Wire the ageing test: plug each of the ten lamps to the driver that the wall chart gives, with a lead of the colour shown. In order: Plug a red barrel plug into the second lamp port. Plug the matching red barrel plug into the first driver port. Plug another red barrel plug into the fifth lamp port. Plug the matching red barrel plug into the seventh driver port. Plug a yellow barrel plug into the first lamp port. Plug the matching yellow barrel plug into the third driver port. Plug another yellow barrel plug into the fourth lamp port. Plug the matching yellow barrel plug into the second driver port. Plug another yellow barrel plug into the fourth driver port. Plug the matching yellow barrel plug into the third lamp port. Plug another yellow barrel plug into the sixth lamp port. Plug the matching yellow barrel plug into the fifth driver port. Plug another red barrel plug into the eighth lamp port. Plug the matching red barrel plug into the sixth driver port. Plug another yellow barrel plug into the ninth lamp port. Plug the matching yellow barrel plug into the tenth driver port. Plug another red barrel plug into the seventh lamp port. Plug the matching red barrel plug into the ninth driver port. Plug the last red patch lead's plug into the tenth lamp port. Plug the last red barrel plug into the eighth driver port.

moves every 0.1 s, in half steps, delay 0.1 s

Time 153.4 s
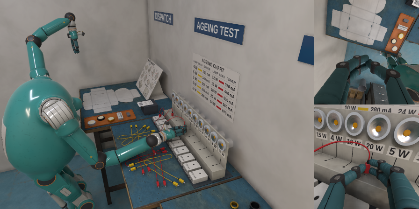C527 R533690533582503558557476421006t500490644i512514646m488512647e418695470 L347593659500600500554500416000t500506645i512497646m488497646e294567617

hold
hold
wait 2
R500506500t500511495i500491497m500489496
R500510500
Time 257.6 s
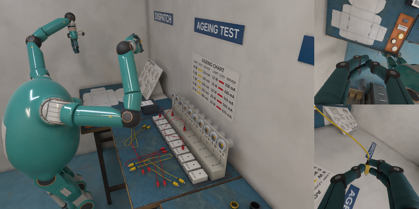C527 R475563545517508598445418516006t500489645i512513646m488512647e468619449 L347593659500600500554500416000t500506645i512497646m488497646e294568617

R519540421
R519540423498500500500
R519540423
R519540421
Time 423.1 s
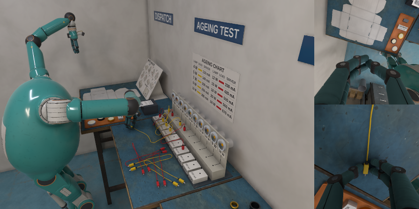C527 R450707568496600501450499413016t500483646i512517647m488516647e462630495 L347593659500600500554500416000t500506645i512497646m488497646e294567617

Rt500511496
hold
hold
hold
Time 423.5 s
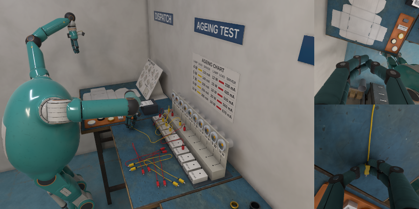C527 R450708568497600501450499413006t500489643i512512645m488512646e462630496 L347593659500600500554500416000t500506645i512497646m488497646e294567617

hold
Rt500508497
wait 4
R500500500
R500496500
R500488502
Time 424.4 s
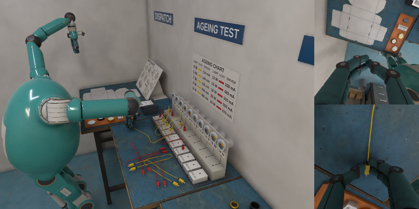C527 R450707568497600501451499413006t500489644i512512646m488512646e462630495 L347593659500600500554500416000t500506645i512497646m488497646e294567617

R500482500
R502480498500502500500
R503480495500504500500e505482497
R511468492503504493500
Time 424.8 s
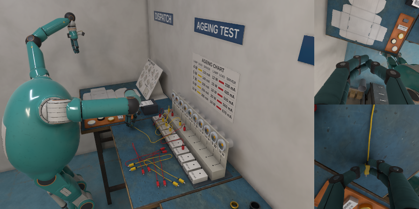C527 R450704568496600501450499413006t500489644i512512646m488512646e463629495 L347593659500600500554500416000t500506645i512497646m488497646e294567617

R520454488506504487500
R532438486510494478500
R541434482512480467500
R554438483514464458500
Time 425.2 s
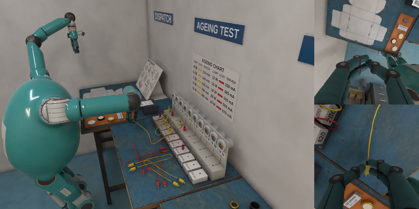C527 R456693565509599507452511413006t500489644i512512646m488512646e465621490 L347593659500600500554500416000t500506645i512497646m488497646e294567617

R562446486515452452500
R571452488514448448500
R578456491511448445500
R586464491508454439500
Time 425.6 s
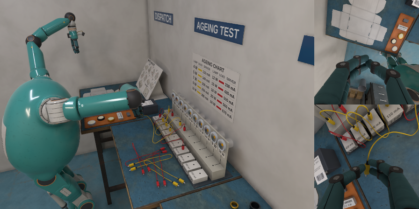C527 R471681563538589526493531405006t500489644i512512646m488512646e468612479 L347593659500600500554500416000t500506645i512497646m488497646e294567617

R593470494505460434500
R599478495502470430500
R602486498500478429500
R604498500495488425500
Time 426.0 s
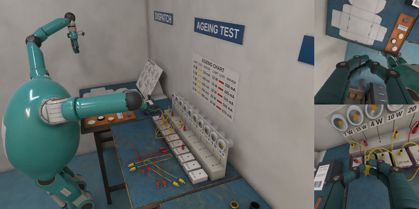C527 R492674562566562543534526410006t500489644i512512646m488512646e469610469 L347593659500600500554500416000t500506645i512497646m488497646e294567617

R605510504491498424500
R597524505488506429500
R585536506485512436500
R564542506488512449500
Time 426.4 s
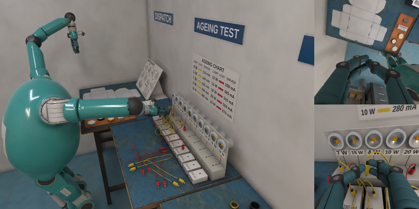C527 R512676563586528542543501410006t500489644i512512646m488512646e469620475 L347593659500600500554500416000t500506645i512497646m488497646e294567617

R546540505491510465500
R527530503496508480500
R513520502
hold
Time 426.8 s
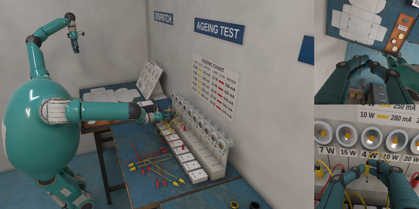C527 R523683564594505534535483408006t500489644i512512646m488512646e466632485 L347593659500600500554500416000t500506645i512497646m488497646e294567617

R500504500500500500500
R500502500
hold
hold
hold
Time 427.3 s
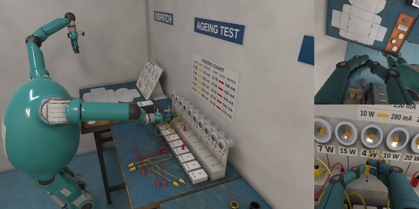C527 R523684564594505534535483408006t500489644i512512646m488512646e465633486 L347593659500600500554500416000t500506645i512497646m488497646e294567617

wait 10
R500504498502500498500
R502510498
R503516495503502495500
R503518495503502495500
